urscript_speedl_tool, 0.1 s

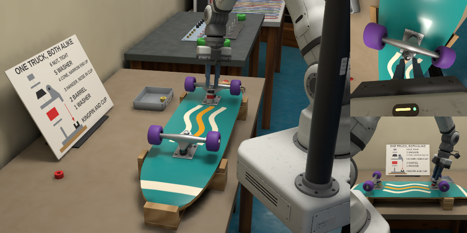R 111 522 1373, -8 97 -24, 99 10 9, 18. Base. Camera 1489, -1 43 90, 100 3 0

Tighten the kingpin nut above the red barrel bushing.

speedl(in_tool([0.002, 0.013, 0.000, 0.02, 0.01, -1.77]), a=5)
rq_move(213)
set_base([0.000, 0.000, 0.00])
